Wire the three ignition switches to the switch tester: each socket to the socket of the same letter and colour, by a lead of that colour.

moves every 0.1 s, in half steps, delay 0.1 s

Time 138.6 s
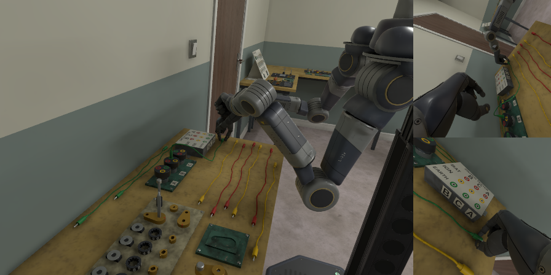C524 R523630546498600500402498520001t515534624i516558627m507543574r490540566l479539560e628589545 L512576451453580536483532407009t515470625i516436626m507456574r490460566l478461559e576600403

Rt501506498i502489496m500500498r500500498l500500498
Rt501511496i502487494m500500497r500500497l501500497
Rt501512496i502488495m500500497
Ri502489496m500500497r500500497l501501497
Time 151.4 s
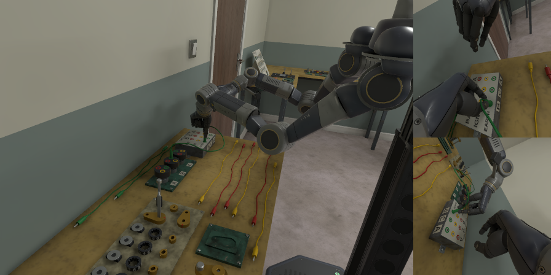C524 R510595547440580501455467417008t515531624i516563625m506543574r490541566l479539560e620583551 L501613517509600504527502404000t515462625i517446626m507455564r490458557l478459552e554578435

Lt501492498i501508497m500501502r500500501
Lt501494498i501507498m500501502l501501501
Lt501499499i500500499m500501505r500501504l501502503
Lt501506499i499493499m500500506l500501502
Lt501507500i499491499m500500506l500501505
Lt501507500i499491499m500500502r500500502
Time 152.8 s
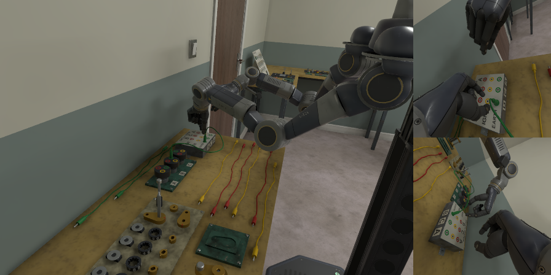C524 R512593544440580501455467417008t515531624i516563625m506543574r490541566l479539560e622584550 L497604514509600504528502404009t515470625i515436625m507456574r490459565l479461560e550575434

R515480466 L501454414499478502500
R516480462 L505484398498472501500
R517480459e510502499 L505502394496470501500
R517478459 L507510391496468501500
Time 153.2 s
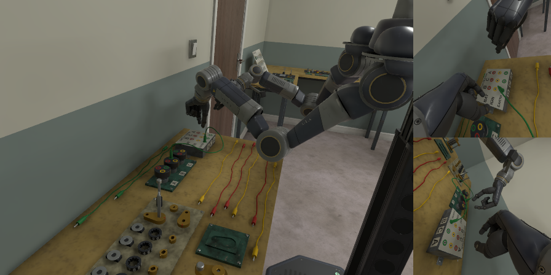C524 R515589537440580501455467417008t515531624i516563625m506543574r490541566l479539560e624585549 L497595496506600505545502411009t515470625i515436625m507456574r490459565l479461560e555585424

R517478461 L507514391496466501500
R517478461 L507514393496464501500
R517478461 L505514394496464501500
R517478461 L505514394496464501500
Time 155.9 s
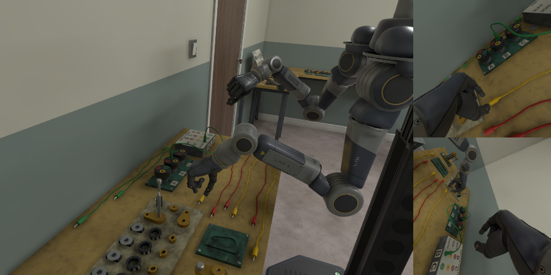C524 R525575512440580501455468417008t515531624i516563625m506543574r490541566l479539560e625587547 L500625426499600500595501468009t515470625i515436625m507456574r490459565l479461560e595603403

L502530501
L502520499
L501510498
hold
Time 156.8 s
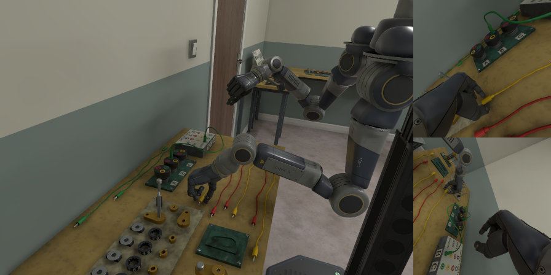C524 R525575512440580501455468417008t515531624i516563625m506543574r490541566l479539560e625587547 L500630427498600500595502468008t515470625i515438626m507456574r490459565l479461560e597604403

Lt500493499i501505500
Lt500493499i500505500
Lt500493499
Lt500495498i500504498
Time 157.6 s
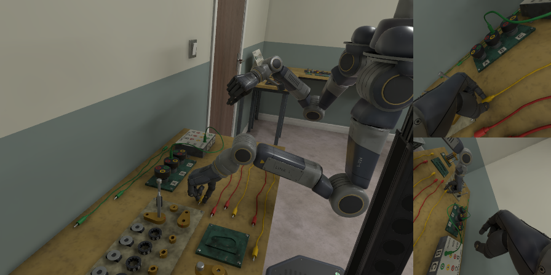C524 R525575512440580501455468417008t515531624i516563625m506543574r490541566l479539560e625587547 L500630427498600500595502468000t515465625i516444625m507456572r490459563l479461558e597604403

R496498493 L502478499m500500497r500500497
R492494488 L500454500502500501500t501488496m500500497l500500498
R490492482 L501434502506504500500m500500497r500499497l500500498
R487492479 L503426503511510497500
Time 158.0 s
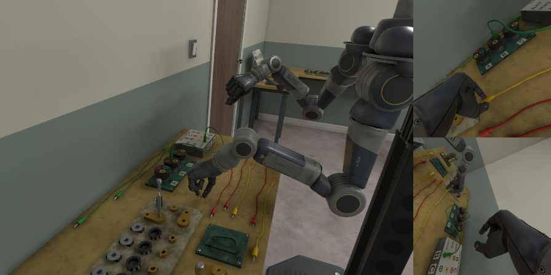C524 R524575510440580501455468417008t515531624i516563625m506543574r490541566l479539560e623587547 L500624427498600502595502467000t515465624i516444625m507456568r490459560l479461555e595603403

R482492476e478486509 L502428508519516494500m500500497r500499497l500499498
R480490475e474484510 L501438510525520492500
R478488469e468486505 L501448516529520491500t502488496m500500497r500499498l500499498
R477488465e463486503 L502454520529520491500
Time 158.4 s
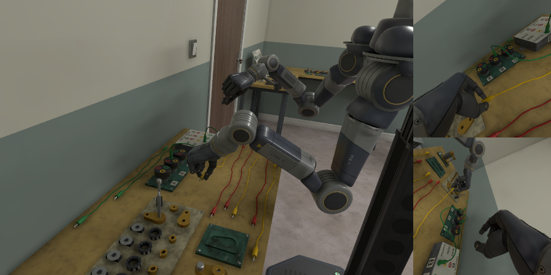C524 R519573505441580501455468417008t515531624i516563625m506543574r490541566l479539560e618584549 L500609430504598517590504456000t515464624i516444625m507456565r490458557l478460552e586602404

R474486464 L503458524529522491500
R474486464 L504462526529522491500m500499499r499499499l500499499
R474488462 L502468529527522494500
R474490462 L504472532527522494500
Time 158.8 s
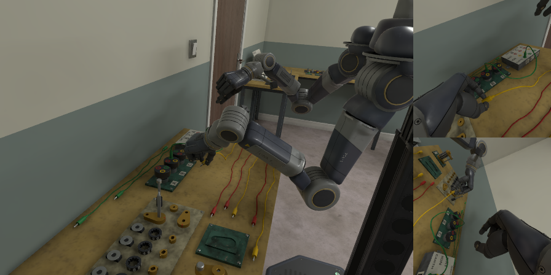C524 R512570496441581501455468416008t515531624i516563625m506543574r490541566l479539560e608580549 L501599438516591538581511442000t515464624i516444625m507455563r490457556l478459551e575600404

R476490461 L504474534529522491500
R476492461 L505478538529522491500
R478496461 L505480538529522493500
R480498462 L503482539529520493500
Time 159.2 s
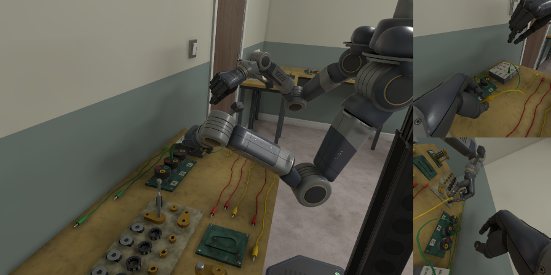C524 R507569489441581501455468416008t515531624i516563625m506543574r490541566l479539560e601577547 L502594445527581551572518433000t515464624i516444625m507455563r489457555l478459551e571598404

R485502463 L504484541527520492500
R490508466 L505486544527522492500
R496514472 L506486546529522491500
R502518479 L506486546529520493500
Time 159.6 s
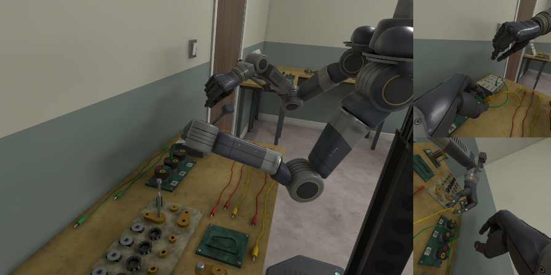C524 R503570481441580501455468416008t515531624i516563625m506543574r490541566l479539560e595576544 L503591455541567562561529427000t515464624i516444625m507455563r489457555l478459551e567596406

R507520483 L507486550527520494500
R511520488 L506484553527520492500
R510516493 L505486551523518493500
R507512496e507504502 L505488543518514497500
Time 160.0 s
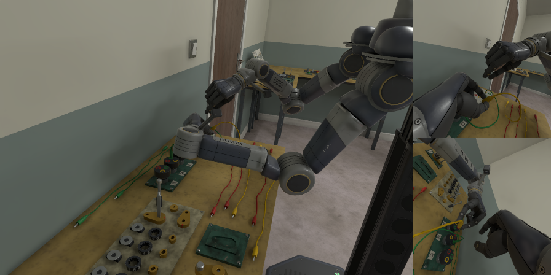C524 R504575477441580501455468417008t515531624i516563625m506543574r490541566l479539560e596579541 L504587467555550566552542425000t515464624i516444625m507455563r489457555l478459551e562593410

R505506496 L505492524510508499500
L504496505504502499500
R504498499
hold
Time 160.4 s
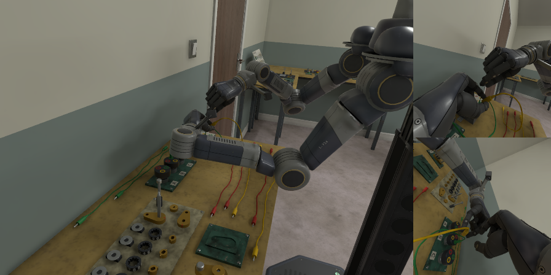C524 R505576477440580501455468416008t515531624i516563625m506543574r490541566l479539560e597580542 L505585471559545567549546426000t515464624i516444625m507455563r489457555l478459551e560591412

hold
hold
R502500501
hold
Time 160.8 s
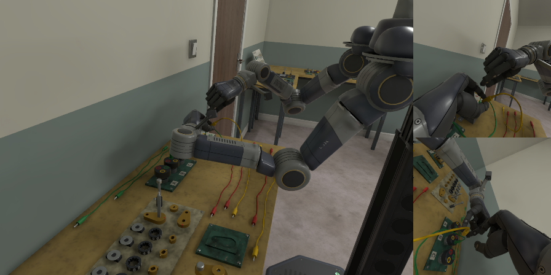C524 R505576477440580501455468416008t515531624i516563625m506543574r490541566l479539560e598580542 L504585471559545567549546426000t515464624i516444625m507455563r489457555l478459551e560591412

hold
hold
R517512487500500506500
R532524474501500510500
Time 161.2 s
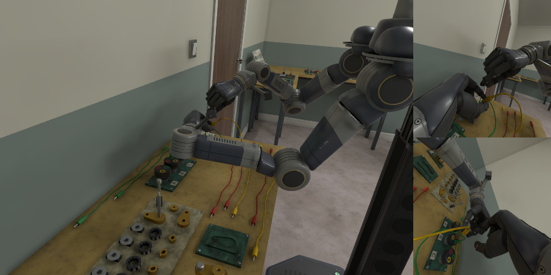C524 R505576477440580501455468417008t515531624i516563625m506543574r490541566l479539560e598580542 L504585471559545567549546426000t515464624i516444625m507455563r489457555l478459551e560591412

R532522474502500508500
R524514482501500504500
R514508490
hold
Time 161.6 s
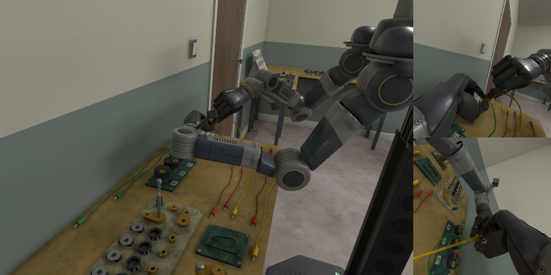C524 R511581472436577502457466416008t515531624i516563625m506543574r490541566l479539560e604586538 L505585471559545567549546426000t515464624i516444625m507455563r489457555l478459551e560591412

R502500499
hold
Rt500504500i500497500
Rt500505500i500496500
Ri500496500
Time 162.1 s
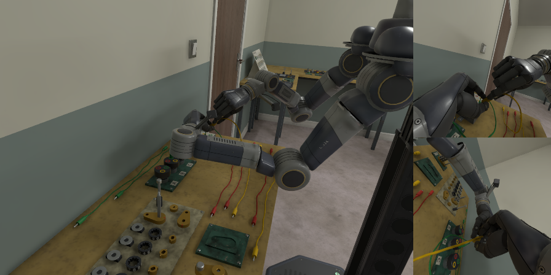C524 R511581472436577502457466416005t515533624i516562625m506543574r490541566l479539560e604587537 L505585471559545567549546426000t515464624i516444625m507455563r489457555l478459551e560591412

Rt499504500i500496500
Rt499504500i500496500
Rt500504500i501496500
Rt500505500i500495500
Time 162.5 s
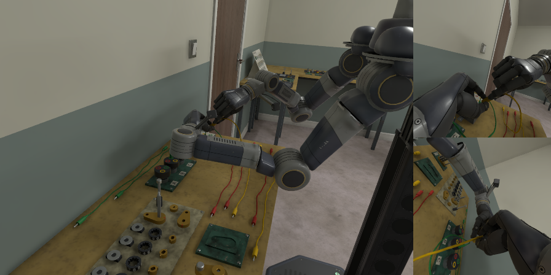C524 R511581472436577502457466416000t515537624i516558625m506543574r490541566l479539560e604587537 L504585471559545567549546426000t515464624i516444625m507455563r489457555l478459551e560591412

Rt500503499i500497499
Rt501507497i501493497m500500497r500500497l500501498
Rl501500497
Rt501509498i501492498m500500497l501500497
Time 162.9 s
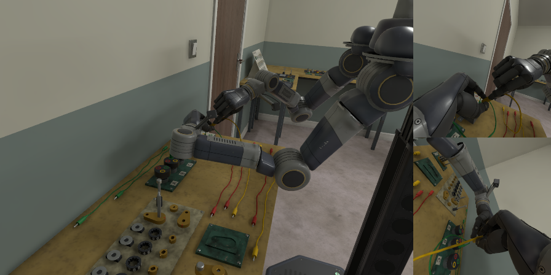C524 R511581472436577502457466416000t515538624i516556625m506543573r490541565l479539559e604587537 L505585471559545567549546426000t515464624i516444625m507455563r489457555l478459551e560591412

Rt501508498m500500497r499500497l501500497
Rm500500497
Rt501508497m500500497r500500497l500500498
Rm500500497r500500497l500501498
Lt502491497i501508497
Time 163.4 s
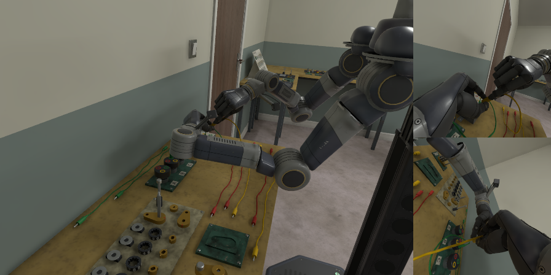C524 R511581472436577502457466416000t515539624i516556626m506544568r490540560l479539555e604587537 L504585471559545567549546426000t515464624i516444625m507455563r489457555l478459551e560591412

Rm500500497r500501498l500501498 Lt500497499i500503499
Lt500501500i500499500
Lt500502500i500498500
Rm500501499r500501499l500501499 Lt500503500i500497500
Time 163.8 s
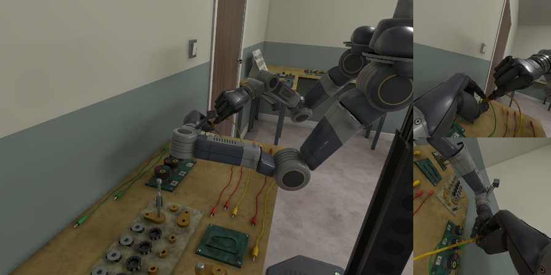C524 R511581472436577502457466416000t515538624i516556626m506544565r490541558l479540553e604587537 L505585471559545567549546426002t515466624i516443625m507455563r489457555l478459551e560591412

Lt500503500i499497500
hold
Li500498500m500500502r500501502l500501501
L499496498i500498500m500501506r500502506l501502505
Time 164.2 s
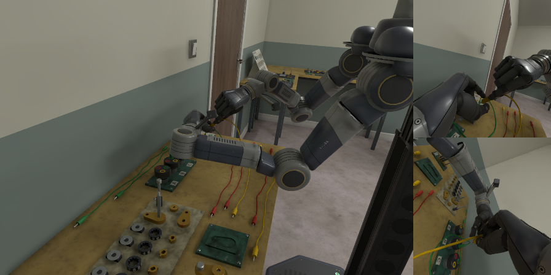C524 R511581472436577502457466416000t515539624i516556626m506545564r490542557l478541552e604587537 L505585471559545567549546426007t515469624i515439625m507455563r489457555l478459551e560591412

L486488481m500501504r500501504l501501504
R500500500 L471478465499500502500m499501507r500501507l501502504
R489500497499502496500 L462480459495500512500l501501504
R475500495497506490500 L463486461492500523500m500500505r500501505
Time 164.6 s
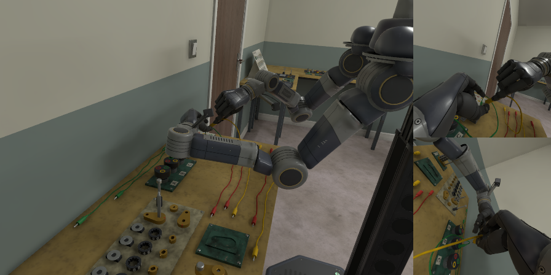C524 R511581472436577502457466416000t515539624i516556626m506545564r490542557l478541552e604587537 L501583467559546567549546426008t515469624i516437625m507456569r490459561l478461555e556589411

R465502496495508485500 L467492468493500531500m500500502l500499503
R461504495496508480500 L471498473492500534500m500500502
R459502496496510478500 L474502477490500535500
R459500496494510479500 L477506478490500535500
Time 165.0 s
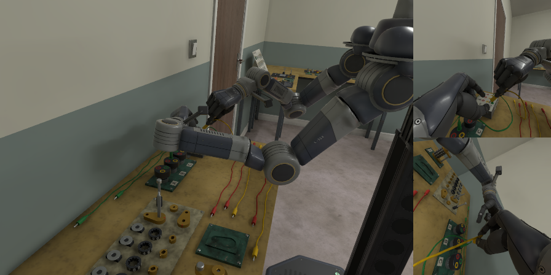C524 R503582471446584503449469420000t515539624i516556626m506545564r490542557l478541552e595582537 L492582460547561564538551423007t515469624i516437625m506457573r490460566l478461559e550584408

R461500495494510479500 L477506480490500535500
R463502497494510479500 L478506482492500534500
R463502497494510479500 L478508484492500534500
R463502497494510479500 L481508485490500535500
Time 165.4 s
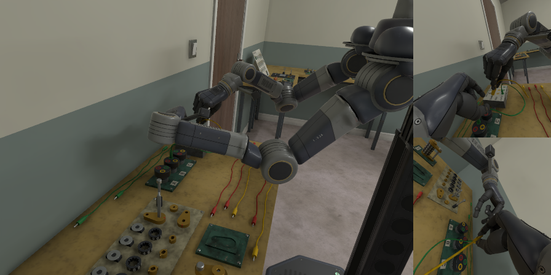C524 R495583470461592502438475425000t515539624i516556626m506545564r490542557l478541552e584574533 L486584455529576558524553419007t515469624i516437625m506457574r490460566l478461560e547582405

R465504496494510479500 L480508483490500535500
R466506498496512478500 L480508483491500532500
R464508498496512480500 L480508483491500532500
R463512497494510481500 L480510483490500535500
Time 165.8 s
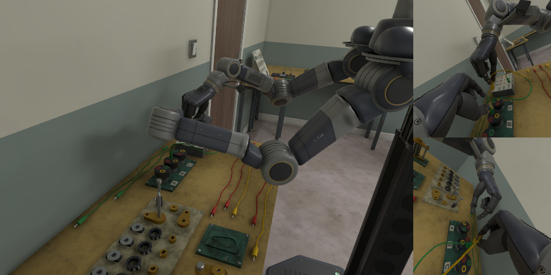C524 R487585469478597500429484432000t515539624i516556626m506545564r490542557l478541552e576566528 L480587451508585552511551415007t515469624i516437625m506457574r490460566l478461560e547582403

R466518498494510479500 L480512483490500535500
R468522497494510479500 L480510483492500534500
R470528499494510481500 L478510482492500534500
R475536499494510481500 L478512482490500535500
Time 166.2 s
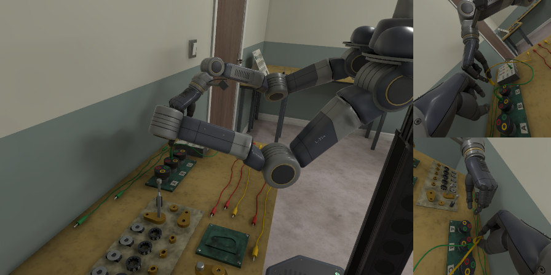C524 R479589468494600497422494438000t515539624i516556626m506545564r490542557l478541552e569559520 L474590446486588546498546411007t515469624i516437625m506457574r490460566l478461560e548583402

R485540500497506489500 L477512480490500535500
R494540500499502496500 L475512480491500532500
R501536502 L475512480492500530500
R502526501 L478512482493500525500
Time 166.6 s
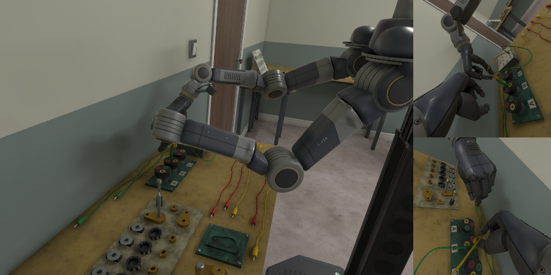C524 R475599467504600494419500442000t515539624i516556626m506545564r490542557l478541552e566556512 L466593441461583539486536408007t515469624i516437625m506457574r490460566l478461560e550585400

R503512503 L486508490495500516500
hold
hold
hold
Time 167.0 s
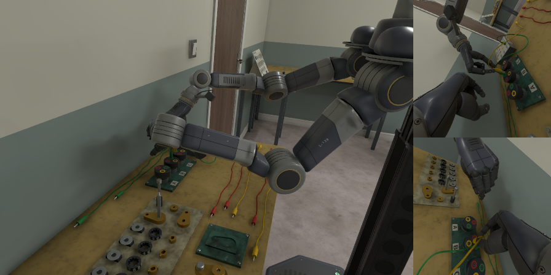C524 R475602468504600494419500442000t515539624i516556626m506545564r490542557l478541552e566557512 L463595439453580537482532407007t515469624i516437625m506457574r490460566l478461560e550585399

R504500501
hold
R504498501 L505498503
hold
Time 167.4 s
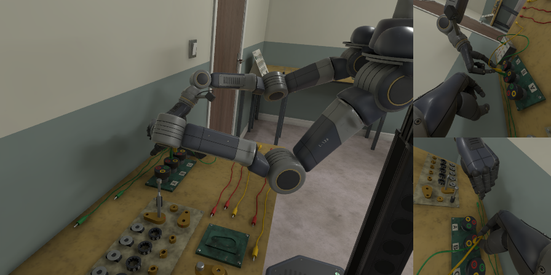C524 R475602468504600494419500442000t515539624i516556626m506545564r490542557l478541552e566557512 L463595439453580537482532407007t515469624i516437625m506457574r490460566l478461560e550585399

hold
hold
R504506501498500499500
R505514503494500500500
R505518503492500500500
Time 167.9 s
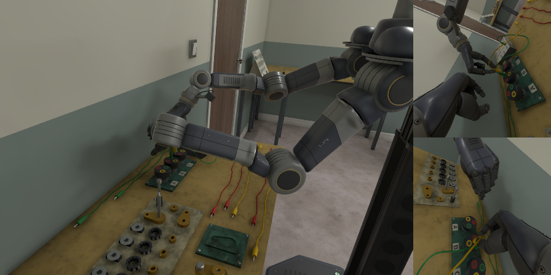C524 R475603468504600493419499442000t515539624i516556626m506545564r490542557l478541552e567558512 L463595439453580537482532407007t515469624i516437625m506457574r490460566l478461560e550585399

R503516503494502500500
R503512503496500501500
R504510501
R504508501
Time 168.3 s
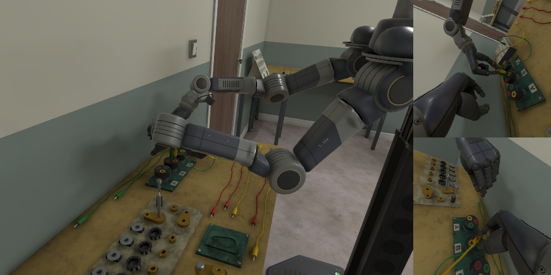C524 R475606468504599489419497442000t515539624i516556626m506545564r490542557l478541552e567560512 L463595439453580537482532407007t515469624i516437625m506457574r490460566l478461560e550585399

R504508501
R505510503
R505510503
R505508503
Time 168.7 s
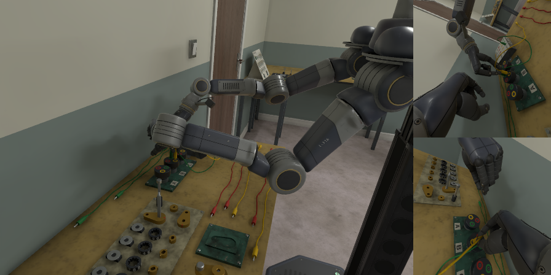C524 R475609468504599489419497442000t515539624i516556626m506545564r490542557l478541552e568561512 L463595439453580537482532407007t515469624i516437625m506457574r490460566l478461560e550585399

hold
hold
R506512505
R506520505
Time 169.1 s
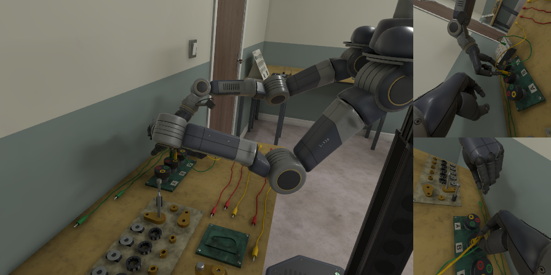C524 R475609468503599489419496442000t515539624i516556626m506545564r490542557l478541552e568561512 L463595439453580537482532407007t515469624i516437625m506457574r490460566l478461560e550585399

R508524506
R510524505
R511528507
R509532508
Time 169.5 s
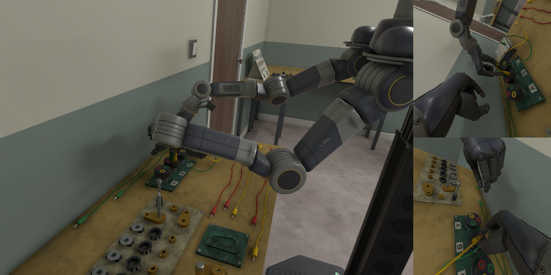C524 R475611468502599488419495442000t515539624i516556626m506545564r490542557l478541552e568562512 L463594439453580537482532407007t515469624i516437625m506457574r490460566l478461560e550585399

Re501500502
hold
R507516504
R505508503
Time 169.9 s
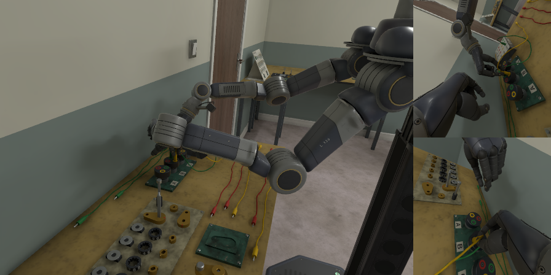C524 R475612468502599488419495442000t515539624i516556626m506545564r490542557l478541552e568562512 L463594439453580537482532407007t515469624i516437625m506457574r490460566l478461560e550585399

R502500501
R502494499
R502494499
hold
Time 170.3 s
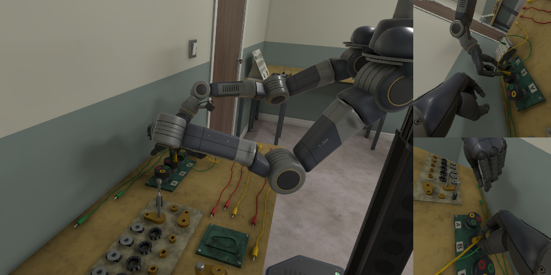C524 R475611468504599489419497442000t515539624i516556626m506545564r490542557l478541552e568561512 L463595439453580537482532407007t515469624i516437625m506457574r490460566l478461560e550585399

R504494501
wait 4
R504494501
R504492501
hold
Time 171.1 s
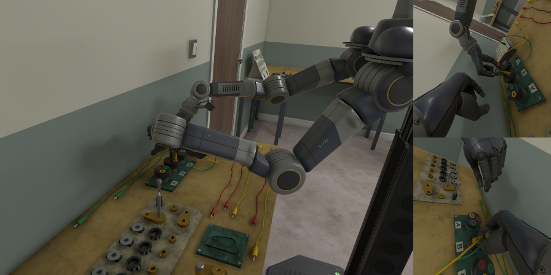C524 R475611468504599489419497442000t515538624i516556626m506545564r490542557l478541552e568561512 L463595439453580537482532407007t515469624i516437625m506457574r490460566l478461560e550585399

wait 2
Rt501505499i501495498m500500502r500500501l501500501
Rt500498500i500502499r500499504l500499501
Rt500492500i499507499m500499505r500497505l500499504
Rt500492500i499508500m500499508r500499507
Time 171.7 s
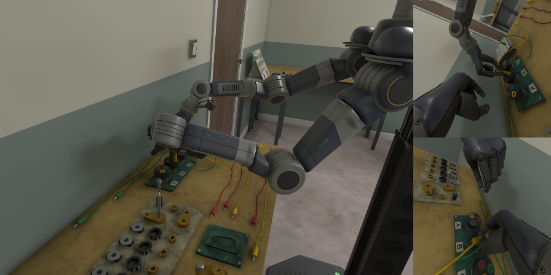C524 R475610468504599489419496442000t515537624i516556625m506545566r490541560l478541553e568561512 L463595439453580537482532407007t515469624i516437625m506457574r490460566l478461560e550585399

Rt500493500l500499503
Rt500497500m500499504l500500502
Rm500500502
R503496503l500500502
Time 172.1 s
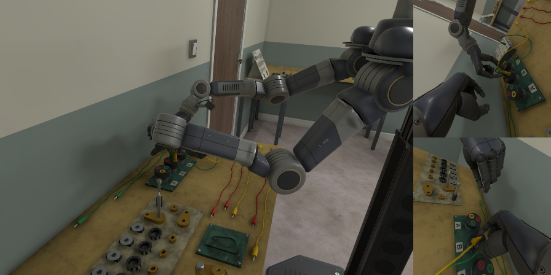C524 R475610468504599489419497442009t515530624i515564625m506543574r490541566l478540557e568561512 L463595439453580537482532407007t515469624i516437625m506457574r490460566l478461560e550585399

R498478513 L511494503
R492456528l501499502 L521490506
R500436535500504500500 L528486510
R519426540500508500500 L531484513
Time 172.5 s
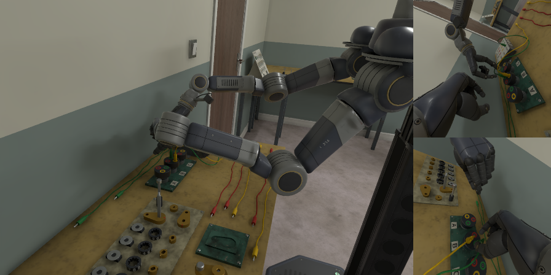C524 R474602472504599489418497443009t515529624i515564625m506544575r490541566l479539559e567558515 L466593440453580537482532407007t515469624i516437625m506457574r490460566l478461560e553587400

R544446554502514499500 L536484514
R565474564504522499500e547540578 L540482515
R573496570504526499500 L542480514
R573506570502528499500 L542480514
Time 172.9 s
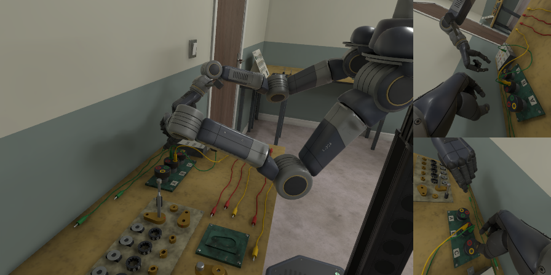C524 R483594484502600490411497454009t515529624i515564625m506544575r490541566l479539559e573563527 L473590442453580536482532407007t515469624i516437625m506457574r490460566l478461560e556590400

R573510570502530499500 L542482514
R573512570504532499500 L542482514
R573512570506534498500 L542480514
R573512568504534499500e568538523 L542480514500498500500
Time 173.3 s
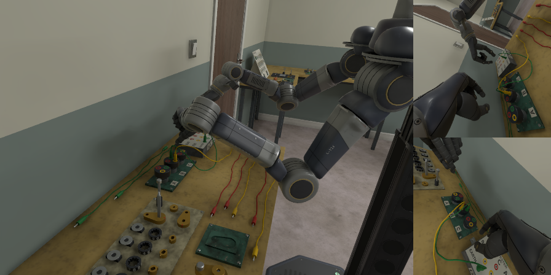C524 R499596500500600492403498476009t515529624i515564625m506544575r490541566l479539559e589575538 L482586446453580536482532407007t515469624i516437625m506457574r490460566l478461560e561593401

R573512568503534497500 L542482514
R573514570505534496500 L542480514
R572514570506534498500 L541482512
R571514568504534499500 L540482513
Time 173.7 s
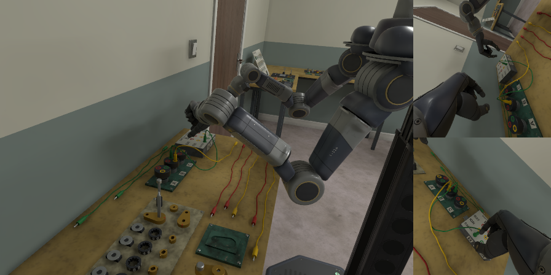C524 R517599517498600496400498505009t515529624i515564625m506544575r490541566l479539559e608586541 L492581449452580536483532407007t515469624i516437625m506457574r490460566l478461560e566596403

R573514568504532499500 L538482514
R571518568504530499500e566530484 L535484512
R568530565503528497500 L532486509
R562542560503526497500 L530486508
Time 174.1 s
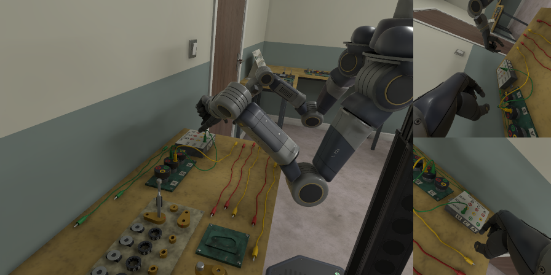C524 R530602531497600498404498526009t515529624i515564625m506544575r490541566l479539559e620592539 L499578452453580536483532407007t515469624i516437625m506457574r490460566l478461560e569597403

R549552546504520499500 L525488507
R534560529504512499500 L521490506
R520556517502506499500 L518492505
R511544507 L516494504
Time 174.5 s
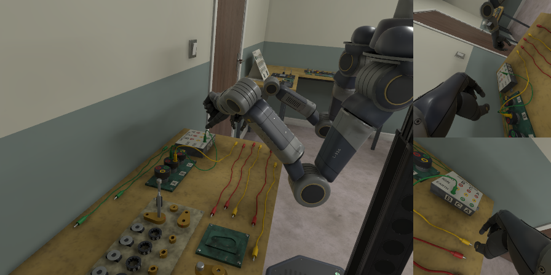C524 R540614540498600500408498539009t515529624i515564625m506544575r490541566l479539559e633599526 L504576453453580536483532407007t515469624i516437625m506457574r490460566l478461560e570598403

R505526503
L504498501
L502498499
hold
hold
